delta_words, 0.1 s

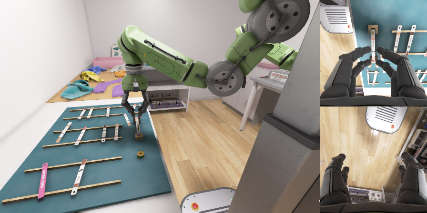R 386 234 738, 0 100 0, -89 0 -46, 126, tips 18 -74 147, 18 74 147, -18 74 147, -18 -74 147. L -89 269 509, 0 100 0, -98 0 -18, 12, tips 19 14 147, 18 -14 147, -18 -14 146, -18 14 146. Base. Camera 370, 1 44 90, 100 -2 0

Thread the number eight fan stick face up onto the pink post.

R right 0 L left 3 up 3 away 14 cw 14 open 1t500500500i500499500m500499500r500500500 B500500500
